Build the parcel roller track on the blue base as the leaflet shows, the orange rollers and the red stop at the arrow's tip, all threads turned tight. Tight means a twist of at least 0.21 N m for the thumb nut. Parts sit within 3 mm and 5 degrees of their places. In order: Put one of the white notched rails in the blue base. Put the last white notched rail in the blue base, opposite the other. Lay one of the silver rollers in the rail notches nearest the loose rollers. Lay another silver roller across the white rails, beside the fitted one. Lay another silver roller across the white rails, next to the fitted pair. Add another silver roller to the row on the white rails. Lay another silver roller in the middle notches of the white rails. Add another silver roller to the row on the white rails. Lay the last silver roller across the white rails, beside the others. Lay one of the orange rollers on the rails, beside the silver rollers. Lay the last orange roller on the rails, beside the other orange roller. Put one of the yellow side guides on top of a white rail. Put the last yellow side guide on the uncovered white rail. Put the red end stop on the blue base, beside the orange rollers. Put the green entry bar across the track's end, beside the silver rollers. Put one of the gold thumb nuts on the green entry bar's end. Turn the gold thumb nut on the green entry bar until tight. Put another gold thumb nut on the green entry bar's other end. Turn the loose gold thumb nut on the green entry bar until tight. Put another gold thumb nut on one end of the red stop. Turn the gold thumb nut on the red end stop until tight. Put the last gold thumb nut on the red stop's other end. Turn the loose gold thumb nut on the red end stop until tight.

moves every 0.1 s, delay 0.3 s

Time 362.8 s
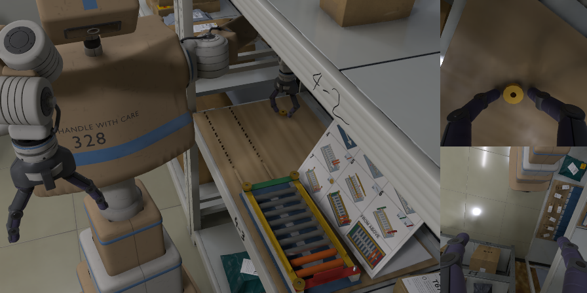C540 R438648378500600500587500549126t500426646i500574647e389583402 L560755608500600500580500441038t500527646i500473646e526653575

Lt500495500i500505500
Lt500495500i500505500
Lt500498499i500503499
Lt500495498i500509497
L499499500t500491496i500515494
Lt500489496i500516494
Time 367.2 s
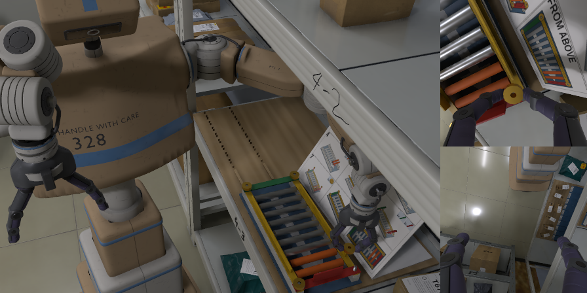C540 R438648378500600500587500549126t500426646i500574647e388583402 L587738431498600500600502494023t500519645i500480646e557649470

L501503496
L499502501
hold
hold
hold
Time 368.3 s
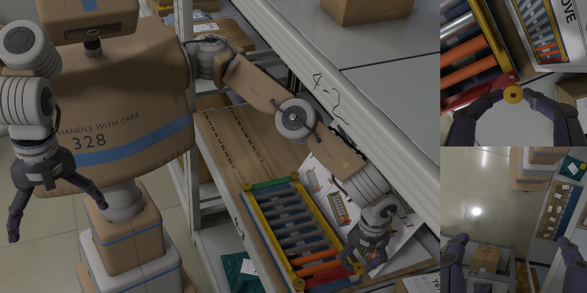C540 R438648378500600500587500549126t500426646i500574647e388583402 L590741424500600500600500496023t500519645i500480646e547655459

L496498508
L496498508e508496507
L496498508e511494511
Le505497506
L497498503
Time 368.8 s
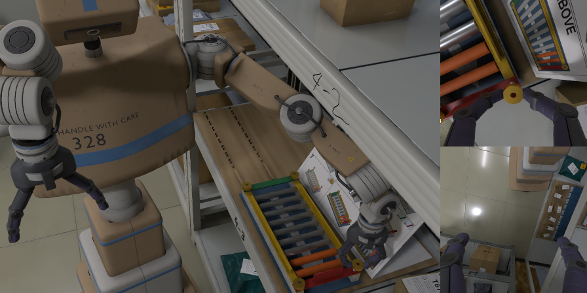C540 R438648378500600500587500549126t500426646i500574647e388583402 L590742427500600501600500496023t500519645i500480646e550654462

L497500503
L497501502
L497502502
L497502502
L497502503
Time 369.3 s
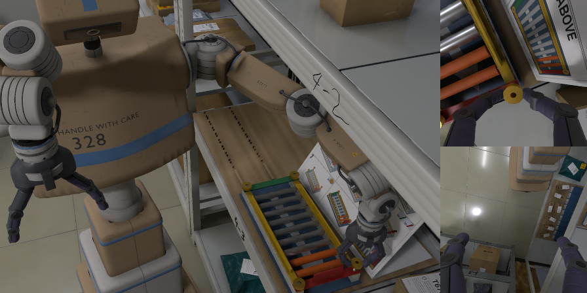C540 R438648378500600500587500549126t500426646i500574647e388583402 L590742428500600501600500496023t500519645i500480646e552654463

L497502502
hold
hold
L497498503500522500500
L497499503500544500500
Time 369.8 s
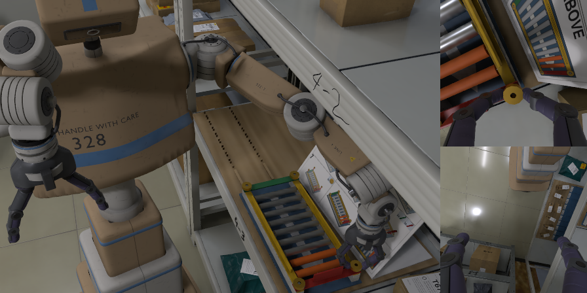C540 R438648378500600500587500549126t500426646i500574647e388583402 L589744428500600500600500496023t500519645i500480646e551655462

L497499503500555500500
L497498503500555500500
L497499503500556500500e501498501
L498499503500555500500e498503499
L498499503500555500500e498503499
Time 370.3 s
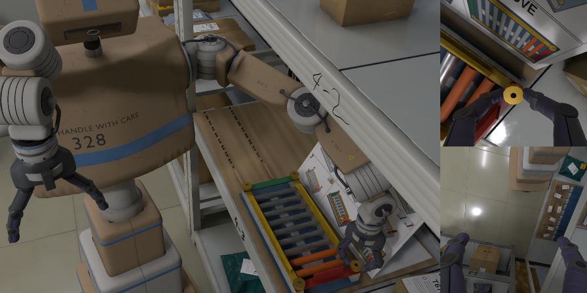C540 R438648378500600500587500549126t500426646i500574647e388583402 L589744428500600501573500432022t500520645i500481646e554651465

L498498503500555500500e498502499
L498499503500554500500e497503499
L498499503500555500500e498502498
L498499503500556500500e498501499
L498499503500551500500
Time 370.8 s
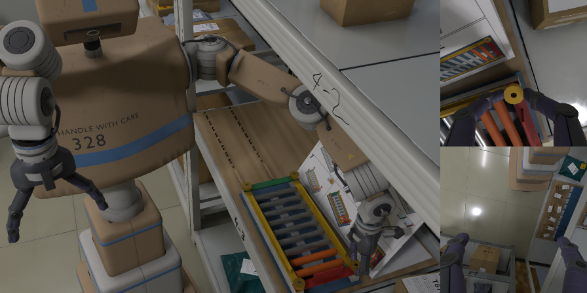C540 R438648378500600500587500549126t500426646i500574647e388583402 L589744428500600500484500401022t500520646i500481646e554651466

L498498503500534500500
L498498502500513500500
hold
hold
L498499502500492500500t500492498i500511497
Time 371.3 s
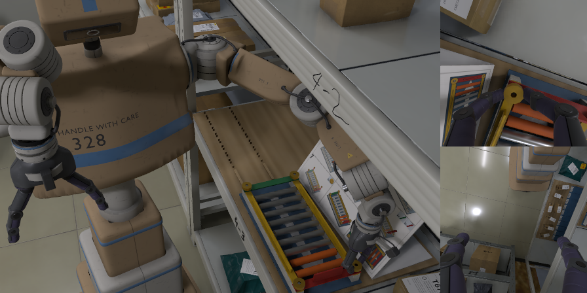C540 R438648378500600500587500549126t500426646i500574647e388583402 L589744428500600500424500435022t500520646i500481646e555649467

L498498502500481500500t500497499i500504499
L498498502500463499500t500501500i500499500
L498498502500447499500t500502500i500497500
L498498502500440500500i500498500
L498498502500439500500
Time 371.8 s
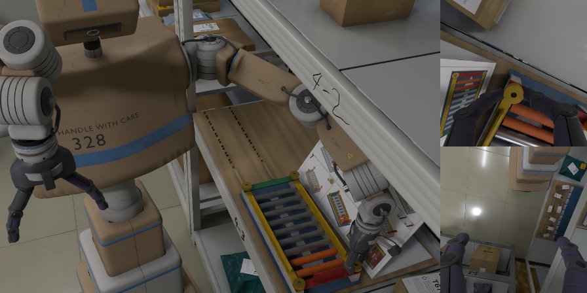C540 R438648378500600500587500549126t500426646i500574647e388583402 L589744428500600500445500416025t500521646i500480646e555650466

L497498502500438500500e484515485
L496497502500440500500
L496497502500438500500
L496497502500438500500
L497497502500438500500
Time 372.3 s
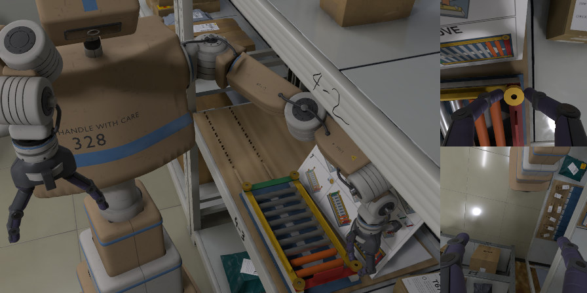C540 R438648378500600500587500549126t500426646i500574647e388583402 L590744428500600500550500413028t500523646i500478646e549657461

L497497502500442500500t500501500e500500499
L497497503501464500500i500499500
hold
L497498502500498499500
L497498502
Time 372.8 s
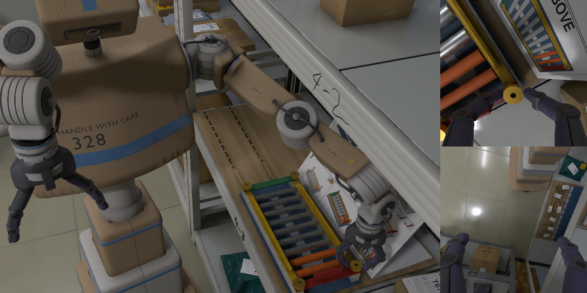C540 R438648378500600500587500549126t500426646i500574647e388583402 L590744428500600500600500494030t500523646i500477646e547658459

hold
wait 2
Lt500501500
L497497502500503500500t500498499i500503499
L497497502500509500500t500489497i500515495
L497498502500523500500t500497499i500505499
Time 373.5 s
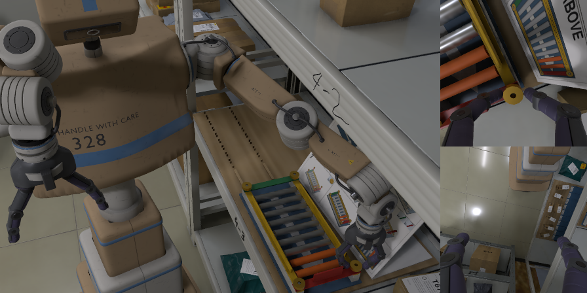C540 R438648378500600500587500549126t500426646i500574647e388583402 L590744428500600500600500496030t500524646i500477646e547658459

L497498502500543500500t500489497i500518494
L497497502500556500500t500480492i500531486
L497497503499561500500t500477490i500534483
L497497502499562500500i500533484
L498497502500561500500t500479491i500529486
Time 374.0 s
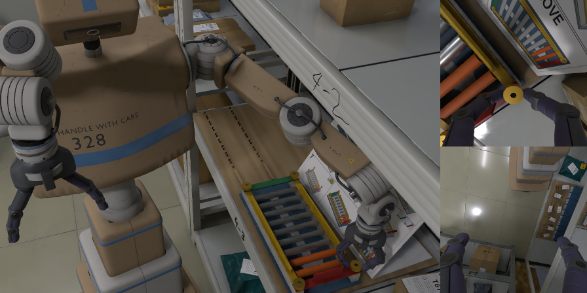C540 R438648378500600500587500549126t500426646i500574647e388583402 L589744428500600501588500453024t500520645i500480646e551655463

L497497502500561500500t500481492i500527488e500498498
L497497502500562500500t500482493i500525489e498502498
L497498502500561500500t500483493i500524490e498503497
L497497502500560500500t500484494i500523491
L497497502500549500500i500522491
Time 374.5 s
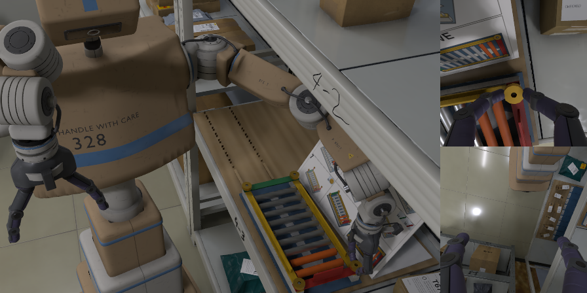C540 R438648378500600500587500549126t500426646i500574647e388583402 L589744428500600500495500400022t500520645i500481645e554651466

L498498502500524500500t500485494
Lt500485495i500521492
Lt500486495i500520492
hold
L497498502500496500500t500493498i500510497
